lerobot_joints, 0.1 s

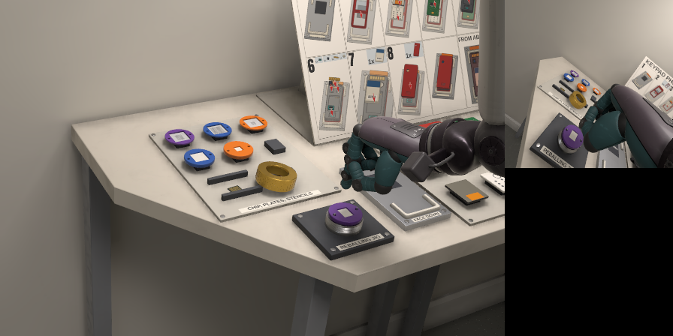R joints -15 57 3 140 5 -76 2, 423 120 79, 37 12 -92, 91 15 38, 0, tips 29 51 85, 17 51 126, 6 44 80, -10 40 74, -23 39 68. Torso joints 774. Base. Camera -221 682 608, 72 -46 -53, -49 -87 9
{"j1.pos": -14.7, "j2.pos": 56.6, "j3.pos": 3.2, "j4.pos": 139.5, "j5.pos": 4.8, "j6.pos": -76.0, "j7.pos": 2.0, "grip.pos": 0, "thumb_x.pos": 29.0, "thumb_y.pos": 50.6, "thumb_z.pos": 85.0, "index_x.pos": 16.8, "index_y.pos": 51.3, "index_z.pos": 125.6, "middle_x.pos": 5.9, "middle_y.pos": 44.0, "middle_z.pos": 80.5, "ring_x.pos": -10.4, "ring_y.pos": 40.1, "ring_z.pos": 74.4, "little_x.pos": -23.2, "little_y.pos": 38.8, "little_z.pos": 68.4, "t1.pos": 774.4, "forward.pos": 0.0, "left.pos": 0.0, "turn_left.pos": 0.0}

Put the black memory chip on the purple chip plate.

{"j1.pos": -14.7, "j2.pos": 56.6, "j3.pos": 3.2, "j4.pos": 139.5, "j5.pos": 4.8, "j6.pos": -75.9, "j7.pos": 2.0, "grip.pos": 0, "thumb_x.pos": 22.7, "thumb_y.pos": 45.7, "thumb_z.pos": 81.2, "index_x.pos": 17.4, "index_y.pos": 48.7, "index_z.pos": 125.1, "middle_x.pos": 5.8, "middle_y.pos": 43.1, "middle_z.pos": 75.1, "ring_x.pos": -10.4, "ring_y.pos": 39.6, "ring_z.pos": 68.3, "little_x.pos": -22.3, "little_y.pos": 38.8, "little_z.pos": 59.8, "t1.pos": 774.4, "forward.pos": 0.0, "left.pos": 0.0, "turn_left.pos": 0.0}
